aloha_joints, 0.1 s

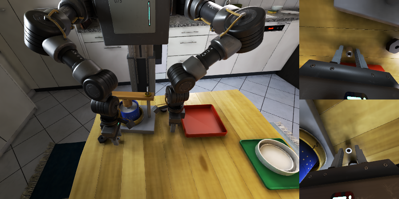R joints 87 0 -125 71 -56 8 79, 543 -65 801, 0 0 -100, 100 -8 0, 36. L joints 85 22 -122 99 -57 -9 71, 462 188 784, 0 0 -100, -100 7 0, 36. Torso joints 751. Base. Camera 871 103 1324, -75 -4 -66, -3 100 -3
[1.488, 0.383, -2.130, 1.725, -0.999, -0.150, 1.244, 0.33, 1.523, 0.004, -2.175, 1.247, -0.979, 0.148, 1.376, 0.33, 0.751, 0.000, 0.000, 0.000]

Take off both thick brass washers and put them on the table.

[1.499, 0.388, -2.126, 1.740, -1.006, -0.147, 1.254, 0.33, 1.612, 0.022, -2.161, 1.341, -1.002, 0.181, 1.432, 0.33, 0.751, 0.000, 0.000, 0.000]
